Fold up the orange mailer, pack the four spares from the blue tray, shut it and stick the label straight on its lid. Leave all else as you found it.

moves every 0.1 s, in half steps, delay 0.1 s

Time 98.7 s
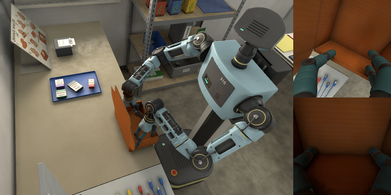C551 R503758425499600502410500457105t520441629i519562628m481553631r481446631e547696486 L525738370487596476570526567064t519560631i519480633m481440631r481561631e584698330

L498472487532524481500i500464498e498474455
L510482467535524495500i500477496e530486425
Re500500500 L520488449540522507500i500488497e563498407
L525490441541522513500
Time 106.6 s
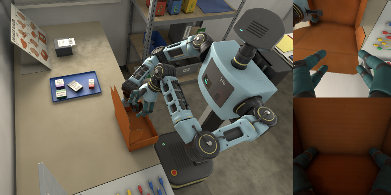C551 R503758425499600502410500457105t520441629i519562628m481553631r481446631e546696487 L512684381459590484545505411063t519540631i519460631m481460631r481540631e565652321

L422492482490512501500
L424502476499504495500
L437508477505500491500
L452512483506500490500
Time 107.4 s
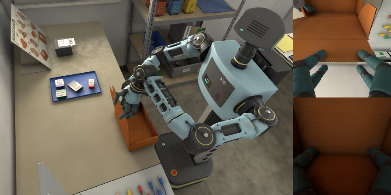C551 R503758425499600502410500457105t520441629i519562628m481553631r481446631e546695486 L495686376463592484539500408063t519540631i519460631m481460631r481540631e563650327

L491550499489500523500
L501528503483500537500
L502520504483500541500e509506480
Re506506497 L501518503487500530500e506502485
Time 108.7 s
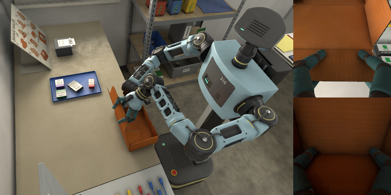C551 R503758425499600503410500457105t520441629i519562628m481553631r481446631e546695486 L495694376441577475539501408064t519540631i519460631m481460631r481540631e565654323

L497522501479500543500
L496522502481500544500
L496520502480500546500
L496520502480502546500r500498500
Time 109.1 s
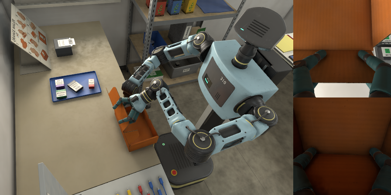C551 R503758425499600503410500457105t520441629i519562628m481553631r481446631e546695486 L494696375425558468539500408063t518540631i519460631m481460631r481540631e565656323

L495520501480502546500
L495522501481500544500t500500499e492516525
L495522501481500544500r500499501
L495524501478500545500r500499501
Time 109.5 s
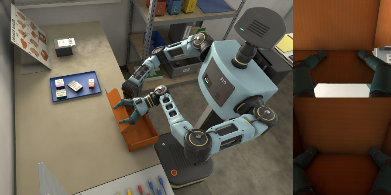C551 R503758425499600503410500457105t520441629i519562628m481553631r481446631e546695486 L494698375412531463539500408063t518540631i519460631m481460631r481540631e564660327

L495524501480500546500t500500501
L495524501480500546500t500500501m500501501
L493522500480500546500
L493524500481500544500
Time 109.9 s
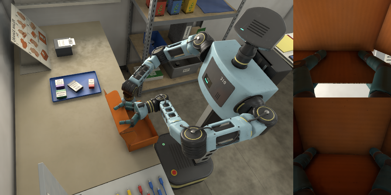C551 R503758425499600503410500457105t520441629i519562628m481553631r481446631e546695486 L494700375408507461539500408063t518540631i519460631m481460631r481540631e563663331

L491526499481500544500e506554538
L491528499481500544500m500501500e511564537
L491526499482500538500e514560531
Lr500498500e511540520
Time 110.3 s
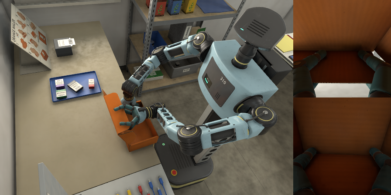C551 R503758425499600503410500457105t520441629i519562628m481553631r481446631e546695486 L493703375410481461539501408063t518540631i519460631m481460632r481540632e563671337

L509504508497500505500e509520496
L535490516507500483500e512510468
L557474526514500469500r500499499e512500451
L568466530516500461500m500500499
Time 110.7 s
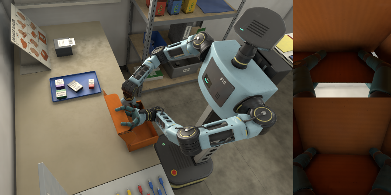C551 R503758425499600502410500457105t520441629i519562628m481553631r481446631e546695486 L494704376411473462539500408063t518540631i519460631m481461632r481539631e565676337

L571460532518500457500
L570460531518500457500
L568460530518500457500r500501500
L565460531518500457500m500499500
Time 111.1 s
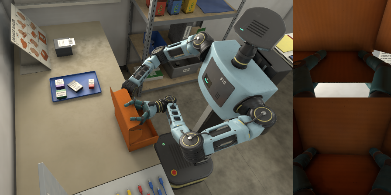C551 R503758425499600502410500457105t520441629i519562628m481553631r481446631e546695486 L508698381408502461539500408063t518540631i519460631m481461631r481539631e567674330

L562464532518500457500t500511500i500488500m500488500r500513500e524552502
L558474532518500457500t500512500e553612520
L548498521518498457500r500511500e572638531
L536526510518498457500m500495500e569614533
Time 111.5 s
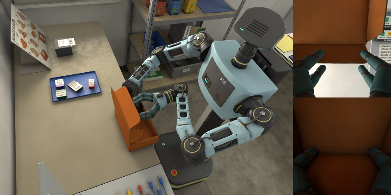C551 R503758425499600502410500457105t520441629i519562628m481553631r481446631e546695486 L517693386410525464538500407078t518548632i519453631m481454631r481547631e570681330

L526548503518498457500e556580528
L522560506518498457500e544556523
L521566508518498457500e538546522
L523566509518500457500
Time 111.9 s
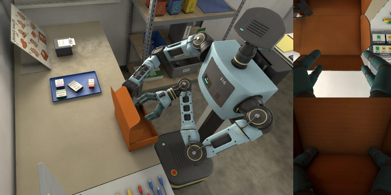C551 R503758425499600502410500457105t520441629i519562628m481553631r481446631e546695486 L523699387420550467538500408086t518552631i519449631m481449631r481551631e579696335

L521566508519500456500
L520566509519500456500
L518566508519500456500
L517568507519500456500
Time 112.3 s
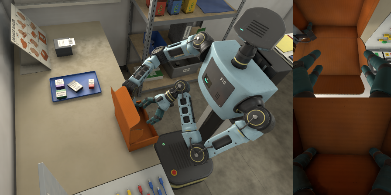C551 R503758425499600502410500457105t520441629i519562628m481553631r481446631e546695486 L527710389435571473539500408087t518552631i519449631m481449631r481551631e585702338

L510578506518500457500
L503596502518500457500
L496612500517500459500
L489622496517500459500
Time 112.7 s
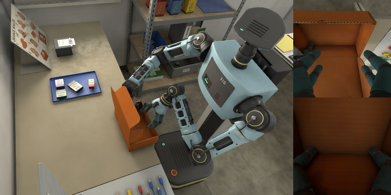C551 R503758425499600502410500457105t520441629i519562628m481553631r481446631e546695486 L530723390454587481539500408087t518552631i519449631m481449631r481551631e589706339

L484628495516500461500
L481632493518500462500
L482614494514500469500
L489584496509500480500
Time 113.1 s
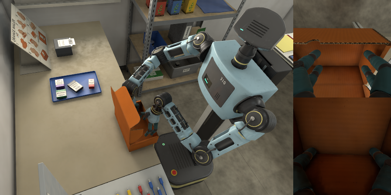C551 R503758425499600502410500457105t520441629i519562628m481553631r481446631e546695486 L529744389476596489539499408087t518552631i519449631m481449631r481552631e592708341

L494554499
L497536501
L497530501
L497528501
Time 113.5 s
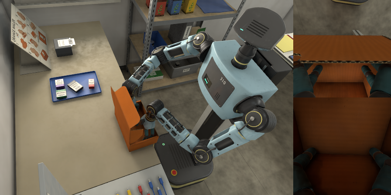C551 R503758425499600502410500457105t520441629i519562628m481553631r481446631e546695486 L528756389484599493539500408087t518552631i519449631m481449631r481552631e593709342

L497524501
L498524499
Lt501499500
Lt501498500
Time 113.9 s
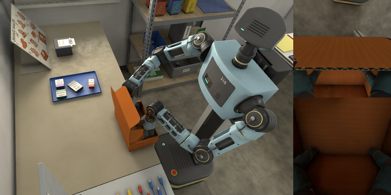C551 R503758426499600503410500457105t520441629i519563628m481553631r481446631e546695486 L528756389484599494539500408087t518553631i519449630m481449631r481552631e593709342

hold
Lt501498501i500499501
R500528507
R504512509503502506500t499503502i500493503m500502500r500499500
R507494508501504510500t499501502i500495503m500504500r500496500 L499522502
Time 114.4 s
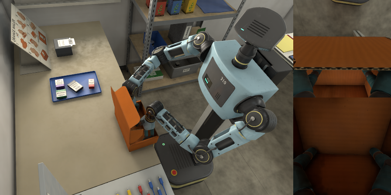C551 R503758426499600503410500457105t520441629i519563628m481553631r481446631e546695486 L528756389485599494539500408087t518552630i519449630m481449631r481552631e593709342

R508476510499508513500t499499502i500496503m500505500r500495500
R509458508497508517500m500504500 Lt501497501i500498501
R509426505494506522500m500503500 Lt501496502i500497502
R507400504492502525500t499498500 L501518498
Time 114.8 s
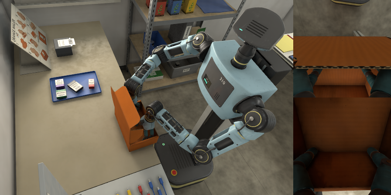C551 R504755427494600502408496460101t519442631i519559631m481558631r481442631e548695490 L527756389485599494538500408087t519554630i519450631m481449631r481552631e593709342

R505384503489500523500t500499500r500499500 L501500498t501495502
R501384505488500516500 L497482501495498504500i500496501
R495414516483498502500t500501500 L476480502492498514500t500498500i500498500m500502500r500498500
R490446529479496488500 L453480505489498523500t499498500i500507500m500507501r500493501
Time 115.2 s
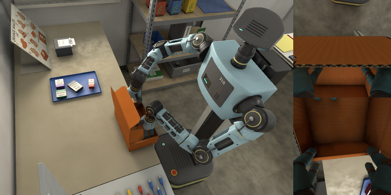C551 R504736427481598496410481462102t519440631i519559631m481559631r481441631e549690499 L527755389485599493539500408086t519550632i519447632m481449631r481552631e592709342

R484474539474496480500 L437488505486500531500t499495500i500514500m500513501r500487501
R482484543472494477500 L430494505487500534500t500502499i500500499m500498500r500502500
R479490543470496476500 L426496503486500536500t500503499
R479490543470494476500 L427498502487500534500
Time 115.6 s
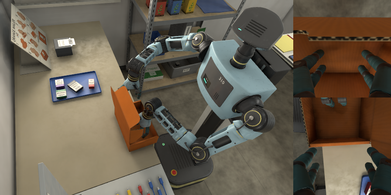C551 R502731432490598484409484462101t519441631i519559631m481559631r481441631e551686504 L518753390472595487539499408075t519547632i519456632m481456632r481544632e589707344

R480490542470496476500 L432498493489500526500
R481490540471496478500 L441500486
R486492529479496485500 L447500480498502508500
L450500478
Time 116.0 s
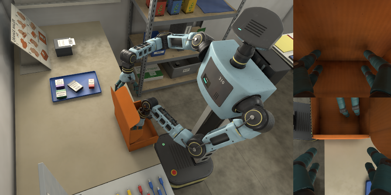C551 R499729439504594467408490461101t518441631i519559631m481559631r481441631e553684509 L506753389458589481539499408086t519551631i519449631m481449631r481551631e585704347

L450498478
L451500476502502501500
L451500476
L450500478
